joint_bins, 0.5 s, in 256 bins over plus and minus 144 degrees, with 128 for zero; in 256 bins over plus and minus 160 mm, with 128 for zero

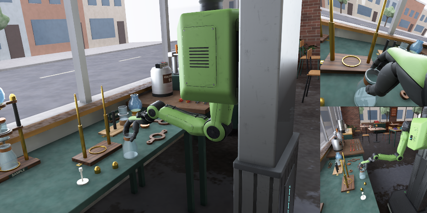R joints 3 5 101 -50 31, 566 -178 104, 34 23 -91, 89 -39 23, 42, tips 15 22 124, 24 78 125, 6 79 125, -10 40 62. Torso joints 706. Base. Camera -274 720 595, 56 -78 -28, -82 -56 -7

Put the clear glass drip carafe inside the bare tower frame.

128 128 129 126 128 72 128 128 128 128 128 128 128 128 128 128 129 126 128 128 128 128
